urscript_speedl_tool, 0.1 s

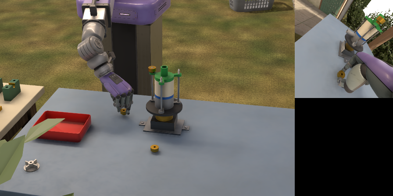R -93 734 1299, 0 100 0, 82 0 -57, 2, tips 16 31 122, 16 64 122, 7 32 70, -8 29 64, -17 31 56. Base. Camera 1561, -1 47 88, 100 2 0

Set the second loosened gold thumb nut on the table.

speedl(in_tool([0.002, -0.005, 0.024, 0.00, 0.00, 0.00]), a=5)
rq_move(255)
set_thumb([0.000, 0.000, 0.000])
set_index([0.000, 0.000, 0.000])
set_middle([0.000, 0.000, 0.000])
set_ring([0.000, 0.000, 0.000])
set_little([0.000, 0.000, 0.000])
set_base([0.000, 0.000, 0.00])
